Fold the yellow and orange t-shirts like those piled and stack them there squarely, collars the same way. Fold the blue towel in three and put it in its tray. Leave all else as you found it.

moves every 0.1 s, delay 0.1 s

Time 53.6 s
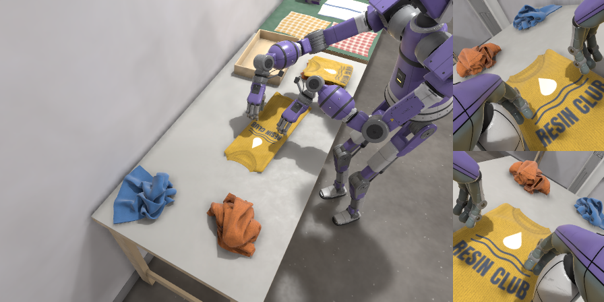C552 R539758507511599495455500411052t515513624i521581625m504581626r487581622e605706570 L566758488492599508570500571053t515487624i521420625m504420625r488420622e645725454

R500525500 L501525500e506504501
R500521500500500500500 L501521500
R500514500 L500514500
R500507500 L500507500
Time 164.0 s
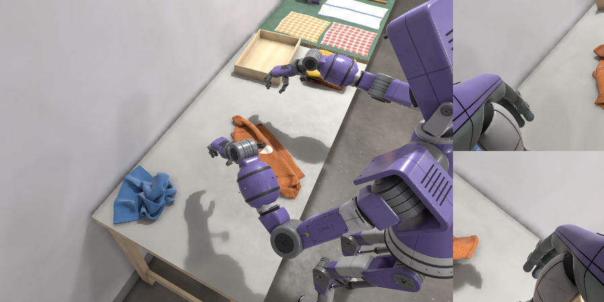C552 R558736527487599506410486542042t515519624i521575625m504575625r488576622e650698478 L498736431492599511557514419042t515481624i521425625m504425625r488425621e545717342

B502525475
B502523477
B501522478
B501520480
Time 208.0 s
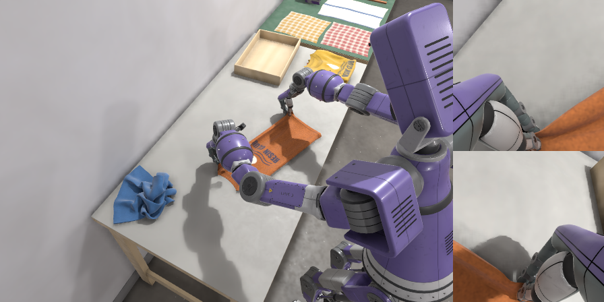C552 R574766518523594474438534571000t515538625i521551626m504552626r488548622e622691457 L498766450523594474562466429000t516464625i521450626m505451626r488453622e526704375

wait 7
Rt505535482i498482491m500493495r499506501 Lt504464482i498518491m499506496r499493501
Rt502505496i500506499m500512499r499515501 Lt500493496i500492501m498486500r499483501
Rt501480500i500525500m500524500r498533501 Lt499520500i500476501m499474501r499473501
Rt501473500i500525500m500521500r500525500 Lt499527500i500472499m500471500r500474499
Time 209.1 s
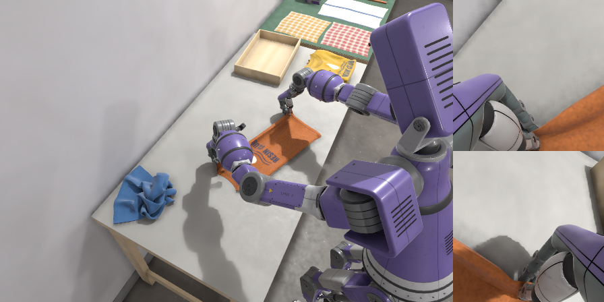C552 R574766518523594474438534571009t515537623i521559626m504563625r486564623e622691457 L498766450523594474562466429009t515463624i521441627m503438626r487437623e526704375

Rt500472501i500524499m500519500r501515499 Lt500527500i500476498m501480499r501484499
Rt500488499i500510499m500508499r502505499 Lt500511499i500490498m500492499r501491499
Rt500497500 Li500498500
Rt500501500 Lt500499500m500501500
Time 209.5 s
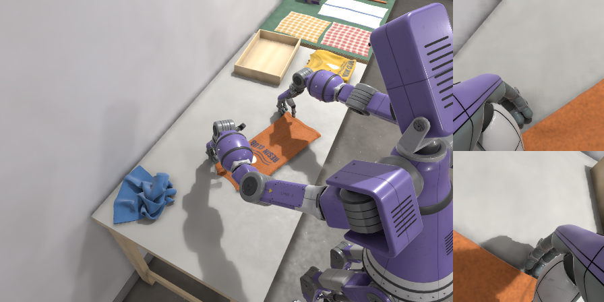C552 R574766518523594474438534571053t515512624i521581625m504580625r488580622e622691457 L498766450523594474562466429054t515488624i521419625m504419625r488419622e526704375

Ri500499500
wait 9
R499496500501500501500 L500496500501500501500
R500491500502500502500 L500491500502500502500
R502485500503500503500 L501485499503500503500
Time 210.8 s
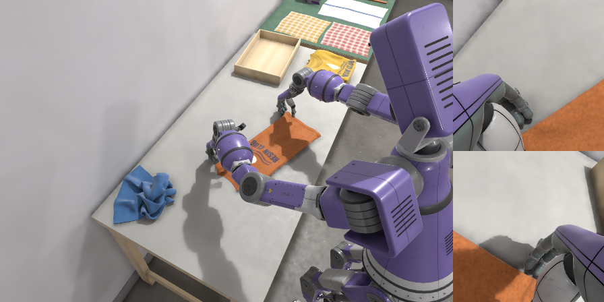C552 R574764518522594475438533571052t515513624i521580625m504580625r488581622e627694458 L498764450522594475562467429052t515487624i521420626m504420625r488419622e525704373

R501479499504500505500 L501479499505500504500
R501476498505497506500 L501476499505499505500
R501476498504494506500 L502476499505497504500
R500477498502492505500 L505478499505495503500
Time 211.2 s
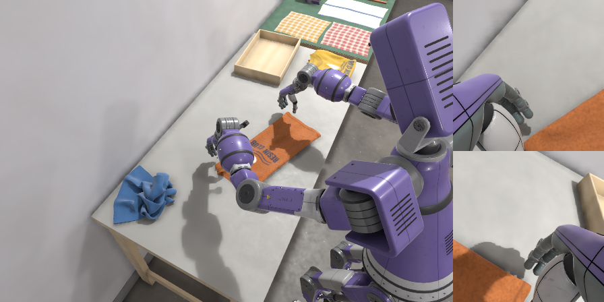C552 R574756518516597482434524571052t515513624i521580625m504580625r488581622e640699460 L498755450516597482565476428052t515487624i521420626m504420625r488419622e522706367

R499478497502490505500 L508478500505494503500
R499479496502489506500 L512479500505494503500
R499479494501489506500 L517479500505494503500
R498480493501489506500e513497504 L520481500504494503500
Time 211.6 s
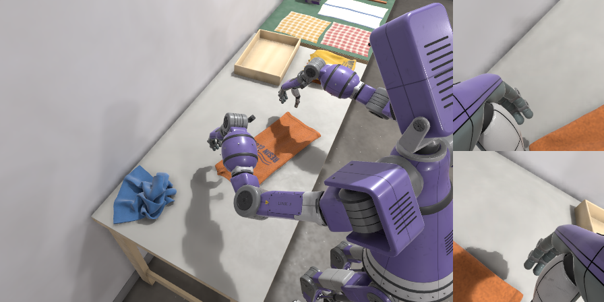C552 R574746516510599488422515561052t515513624i521580625m504580625r488581622e646699461 L502746450512599491572485432052t515487624i521420626m504420625r488419622e522707363

R497482492501489506500 L523482501504494503500
R497483492501489505500 L527483502505494503500
R497485491501490505500 L529484501504494503500
R497486490502490505500 L530487501504495503500
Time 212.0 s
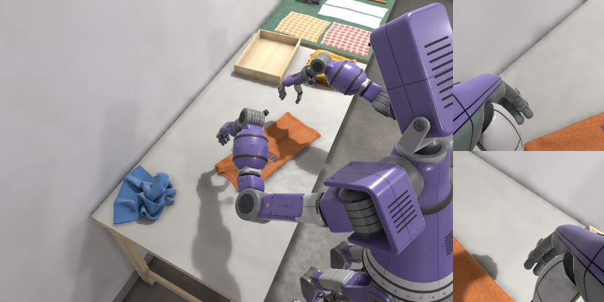C552 R572738513504600491412507548052t515513624i521580625m504580625r488581622e651698462 L512738451508600500579494439052t515487624i521420626m504420625r488419622e524710363

R497489490501491505500 L528490502504495503500
R497493493501493504500 L522493501503496502500
R498495495501495503500 L517495501
L509498500500499500500
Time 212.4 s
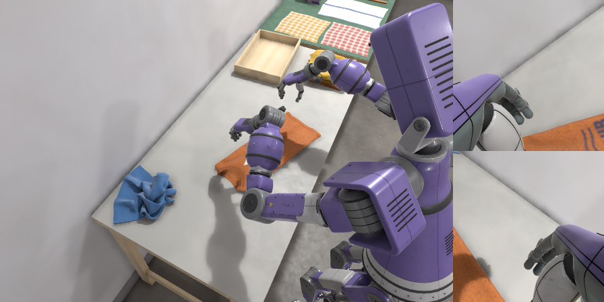C552 R571734509498600494407500537052t515513624i521580625m504580625r488581622e653699462 L523734451504600506583500444052t515487624i521420626m504420625r488419622e528712365

hold
hold
L499500501500500500500
hold
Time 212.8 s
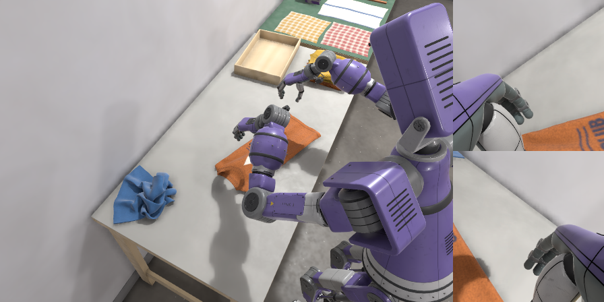C552 R571734509497600494407500536052t515513624i521580625m504580625r488581622e653699462 L525734451504600505583500444052t515487624i521420626m504420625r488419622e528713366

L500500500 B500499501
B500497503
R500500500 B500494506
B500491509
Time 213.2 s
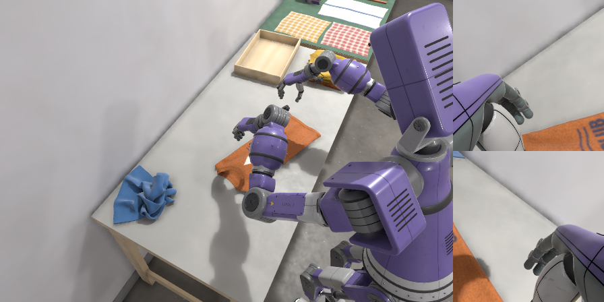C552 R570734509497600494406500535052t515513624i521580625m504580625r488581622e653699463 L524733451504600506583500445052t515487624i521420626m504420625r488419622e529713366

B500489512
B500487515
B501485517
B501482520
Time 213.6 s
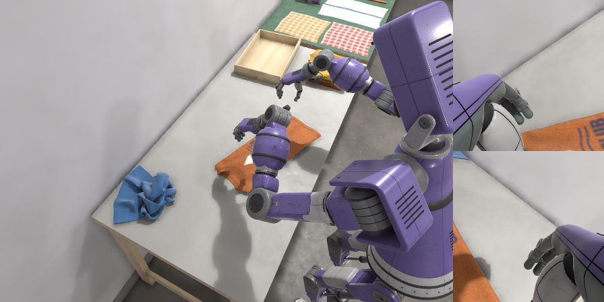C552 R568734510498600494405500531052t515513624i521580625m504580625r488581622e653699468 L525733450504600506586500448052t515487624i521420626m504420625r488419622e533713365

B500480522
B500477524
B501475526
B501473529
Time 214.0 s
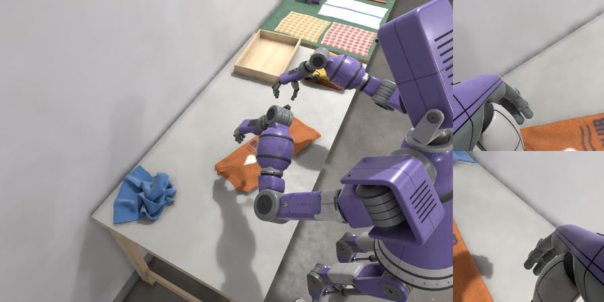C552 R565734511498600494403500525052t515513624i521580625m504580625r488581622e653699475 L526733449503600506589500454052t515487624i521420626m504420625r488419622e540713364

B501472531
B501470533
B501469534
B501467536
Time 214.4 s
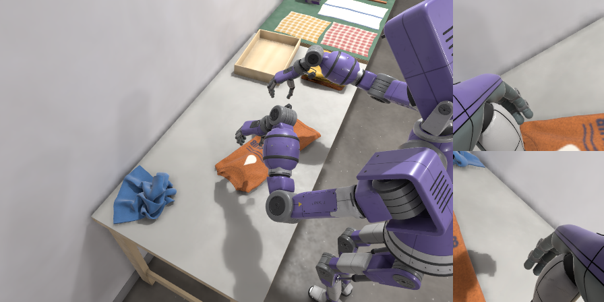C552 R560734513499600493401500515052t515513624i521580625m504580625r488581622e651699486 L527733447503600506593500463052t515487624i521420626m504420625r488419622e550713364

B502466537
B502465538
B502463540
B501462542
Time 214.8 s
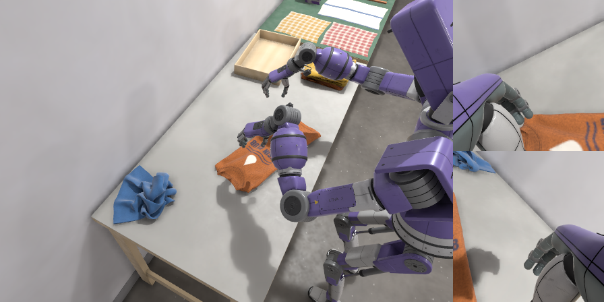C552 R554734515500600493400500504052t515513624i521580625m504580625r488581622e647699498 L529734445502600507597500474052t515487624i521420626m504420625r488419622e561713365

B501461543
B502461542
B502460543
B502460544
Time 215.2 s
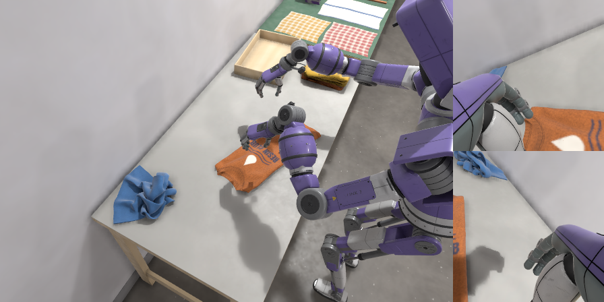C552 R547733515500600493400500491052t515513624i521580625m504580625r488581622e641699511 L531733443501600507599500486052t515487624i521420626m504420625r488419622e573713368

B502460544
B502459544
B502460544
B502460543
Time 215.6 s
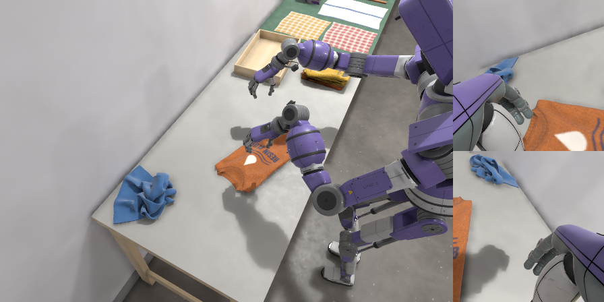C552 R540734515501600493402500478052t515513624i521580625m504580625r488581622e634699523 L533733441500600507600500500052t515487624i521420626m504420625r488419622e585713373

B501461542
B501461542
B502463541
B502463541
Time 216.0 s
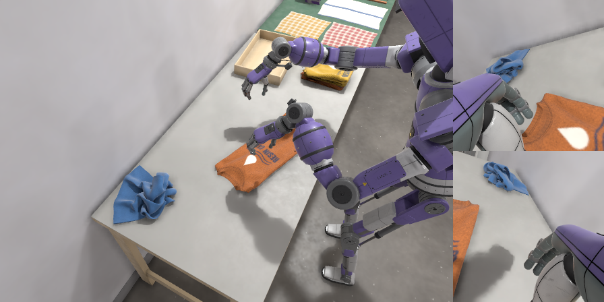C552 R534734514502600494406500466052t515513624i521580625m504580625r488581622e625699534 L536733440499600507599500513052t515487624i521420626m504420625r488419622e596713378

B501464539
B501466537
B501468535
B501469533
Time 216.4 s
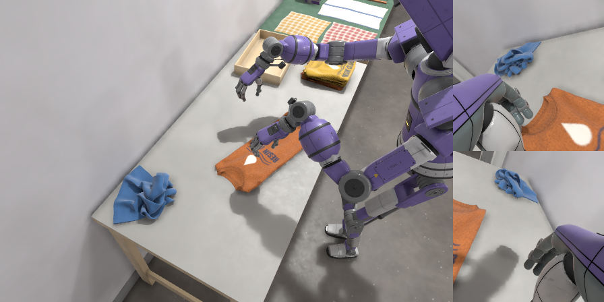C552 R527734512503600494411500455052t515513624i521580625m504580625r488581622e617699542 L539733439498600507597500524052t515487624i521420626m504420625r488419622e606713385

B501470532
B501471531
B501474528
B501476526
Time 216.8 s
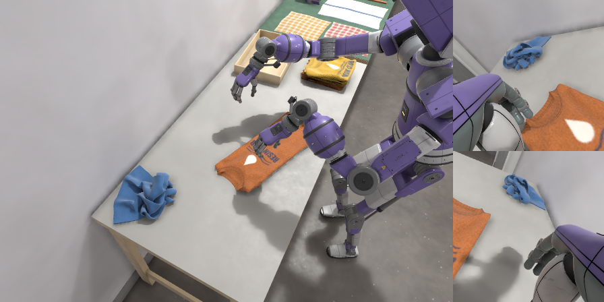C552 R523734510503600494415500447052t515513624i521580625m504580625r488581622e609699549 L541733439498600506594500533052t515487624i521420626m504420625r488419622e612713391

B501478525
B501480522
B500483519
B500485516
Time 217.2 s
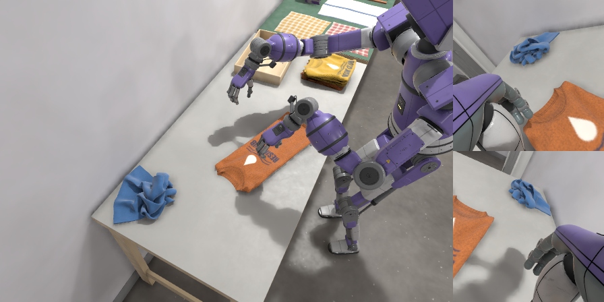C552 R519734508504600494419500441052t515513624i521580625m504580625r488581622e603699553 L542733438497600506592500540052t515487624i521420626m504420625r488419622e617713395

B500487514
B500489512
B500492509
B500495506
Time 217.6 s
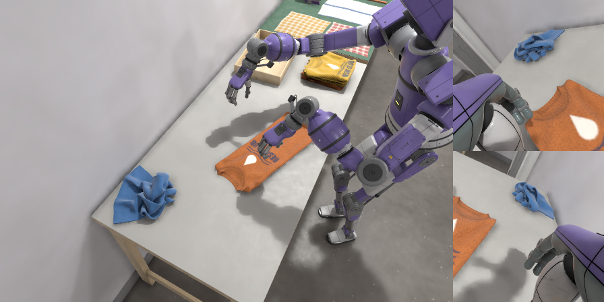C552 R517734507504600495422500438052t515513624i521580625m504580625r488581622e599699555 L543733438497600506590500544052t515487624i521420626m504420625r488419622e619713398

hold
hold
hold
R504501495 L503501503
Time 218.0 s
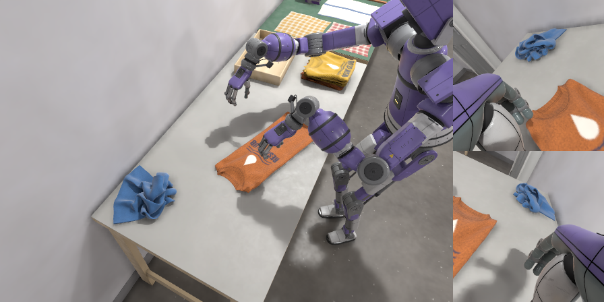C552 R517734507504600495422500437052t515513624i521580625m504580625r488581622e599699555 L544733438497600506590500544052t515487624i521420626m504420625r488419622e620713398

R508502490500499500500 L506502506500499500500
R513504484500498499500 L510504510
R517506479499497499500 L513506513501499500500
R519509475499496499500 L516509515501498501500
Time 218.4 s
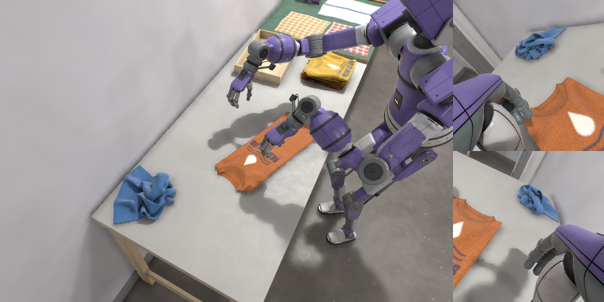C552 R521735501505600495424500435052t515513624i521580625m504580625r488581622e601702554 L547735441497600506589500545052t515487624i521420626m504420625r488419622e621715400

R520511475499496499500 L516511515501498501500
R520512476499496499500 L515512515501498500500
R519513477499496500500 L514514514501498500500
R517515478499496499500 L513515513501498501500
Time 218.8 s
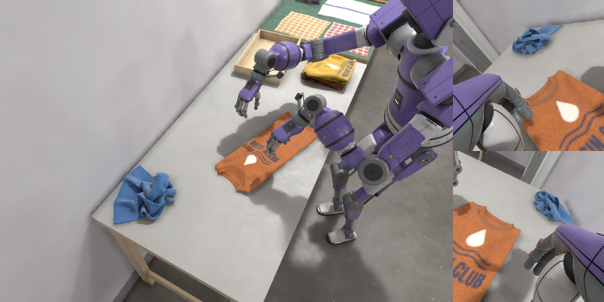C552 R530740491506600494428500431052t515513624i521580625m504580625r488581622e603707553 L553739448496600508588500548052t515487624i521420626m504420625r488419622e625719403

R515516481499496499500 L512517511501498501500
R512517485499497499500 L510517509501498500500
R511518486500496499500 L509518509501498500500
R508519488500496499500 L508519507501498500500e507506502
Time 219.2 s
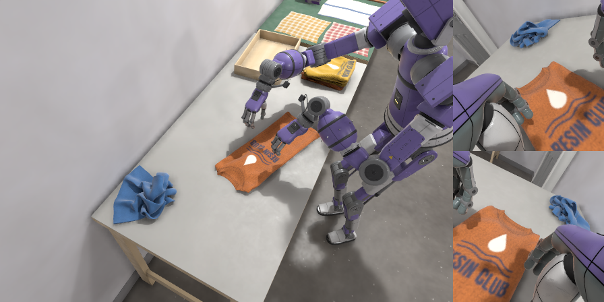C552 R536747483508599493431500427052t515513624i521580625m504580625r488581622e605711550 L558747452495599509586500551052t515487624i521420626m504420625r488419622e629723405

R506519492499496500500 L506519505501498501500
R504519495499497500500 L503520502500498501500
R502520497499497499500 L501520501500498500500
R501523499 L501522501
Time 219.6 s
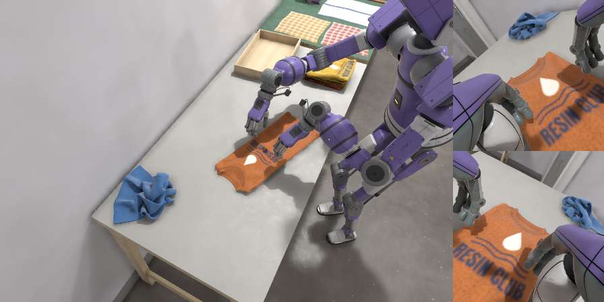C552 R538756479509599492436500423052t515513624i521580625m504580625r488581622e606713547 L560756454493599510584500553052t515487624i521420626m504420625r488419622e632726406

R500525500 L501525500
R500525500 L500525500
R501523500 L500523500
R500517500 L500517500
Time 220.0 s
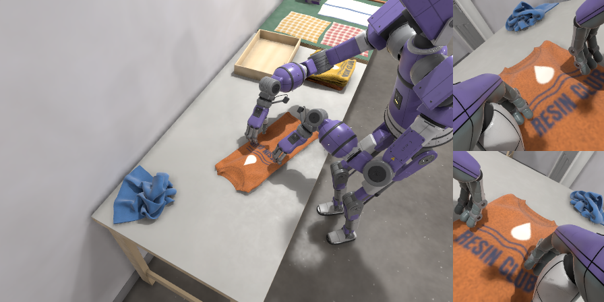C552 R538766479510599492436500423052t515513624i521580625m504580625r488581622e608716545 L561766454494599510584500554052t515487624i521420626m504420625r488419622e635728407

R500513500 L500513500
R500506500 L500506500
L501503500
Rm500500501r499500499
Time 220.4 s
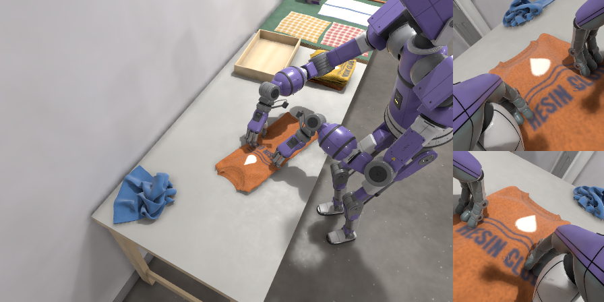C552 R538770479509599492436500423052t515513624i521580625m504580625r488581622e609717544 L560770454493599510584500554052t515487624i521420626m504420625r488419622e636728407

hold
Rt500503500i500497500m500498501r500497500 Lt500497501i500503500m500502501r500503500
Rt500505500i500495500m500495500r500495500 Lt500495501i500505500m500504501r500505500
Lt500495500i500505500m500505500r500505500
Rt500505500i500495500m500495500r500495500 Lt500495500i500505500m500505500r500505500
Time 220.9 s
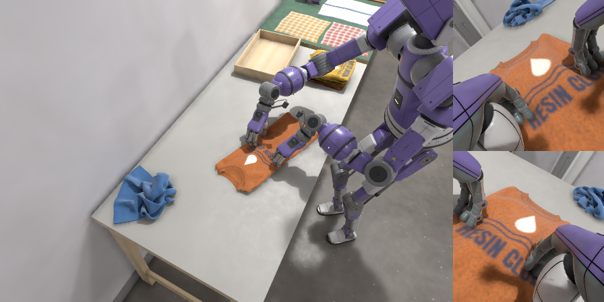C552 R538770479509599492436500423046t515516624i521577625m504577625r487577621e609717544 L561770454493599510584501554046t515484625i521423626m504422625r488422622e636729407

Rt500504500i500496500m500495500r500495500 Lt500495500i500506500m500505500r500505500
Rt500504500i500496500r500495500 Li500506500r500505500
Rt500504500i500496500m500496500r500495500 Lt500495500i500506500m500504501r500506500
Rt500505500i500496500m500496500r500495500 Lt500494500i500506500m500504501r500506500
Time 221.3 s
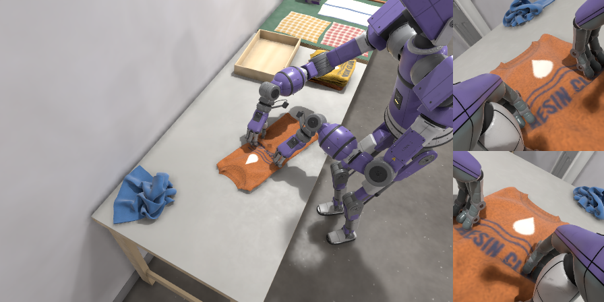C552 R538770479509599492436500423037t515520625i521572625m504572625r487572621e609717544 L561770454493599510584500554037t515480625i521430626m504428625r488428622e636729407

Rt500505500i500496500m500496501r500495500 Lt500494499i500506499m500505500r500506500
Rt499505500i500496500m500496501r500495500 Lt499494500i500506500m500505500r500506500
Rt499505499i500496500m500496500r500495500 Lt499494500i500506500m500505500r500506500
Rt500505500i500496500m500495500r500495500 Lm500504500r500506499
